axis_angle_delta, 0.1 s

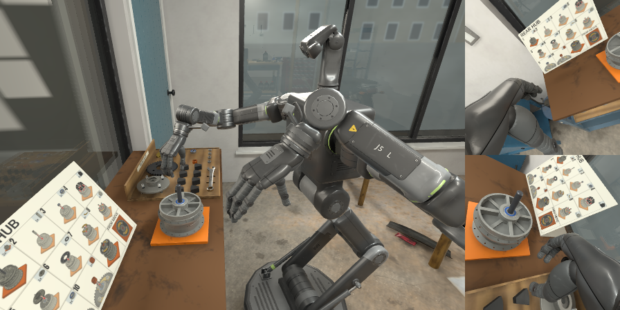R 522 -126 142, 0 0 -100, 74 68 0, 44, tips 15 17 125, 24 76 125, 6 76 126, -10 40 66, -21 39 60. L 358 364 301, 0 -1 -100, -100 0 0, 96, tips 15 12 123, 21 -106 124, 4 -106 125, -13 -107 122, -28 -104 102. Base. Camera 511 765 617, -21 -88 -43, -97 23 0

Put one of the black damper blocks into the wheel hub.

right position: 0.1 -4.2 -4.1; rotation: 0.03 -0.03 1.00 11.5; gripper: 4.4; thumb: 0.0 0.0 0.0; index: 0.0 0.0 0.0; middle: 0.0 0.0 0.0; ring: 0.0 0.0 -0.1; little: 0.0 0.0 0.0
left position: 0.0 0.0 0.0; rotation: 0.97 0.22 -0.09 0.1
base: 0.0 0.0 0.0
